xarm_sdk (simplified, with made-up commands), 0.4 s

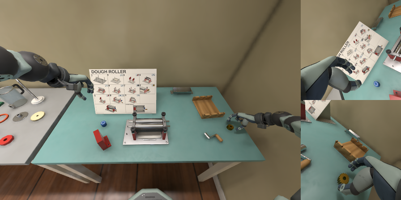R 484 -507 904, -9 33 -94, 97 26 0, 50, tips 13 8 104, 19 71 105, 5 70 105, -8 34 55. L 477 253 1171, 0 0 -100, -98 19 0, 30, tips 13 -18 104, 20 -60 105, 5 -60 105, -8 -34 55. Base. Camera 134 -3 1481, 70 -1 -71, -2 -100 0
right.set_servo_cartesian([483.8, -507.3, 904.0, -179.9, -19.8, 105.1])
right.set_gripper_position(523)
right.move_thumb(12.9, 8.2, 104.0)
right.move_index(19.4, 70.6, 105.0)
right.move_middle(4.9, 70.2, 105.1)
right.move_ring(-8.2, 33.9, 55.1)
left.set_servo_cartesian([476.6, 253.3, 1171.0, -179.9, -0.1, -100.9])
left.set_gripper_position(312)
left.move_thumb(13.0, -18.1, 104.1)
left.move_index(20.2, -60.3, 105.3)
left.move_middle(5.1, -60.2, 105.4)
left.move_ring(-8.3, -34.0, 55.1)
base.move(0.0, 0.0, 0.0)

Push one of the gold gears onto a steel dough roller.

right.set_servo_cartesian([485.3, -506.6, 879.1, -179.9, -19.8, 105.0])
right.set_gripper_position(203)
right.move_thumb(13.0, 24.2, 104.1)
right.move_index(19.4, 53.9, 105.1)
right.move_middle(4.9, 53.7, 105.1)
right.move_ring(-8.1, 33.9, 55.2)
left.set_servo_cartesian([476.8, 253.0, 1170.9, -179.9, -0.1, -100.9])
left.set_gripper_position(310)
left.move_thumb(13.0, -18.4, 104.0)
left.move_index(20.4, -59.9, 105.1)
left.move_ring(-7.9, -33.4, 54.6)
base.move(-0.1, 0.1, 0.0)
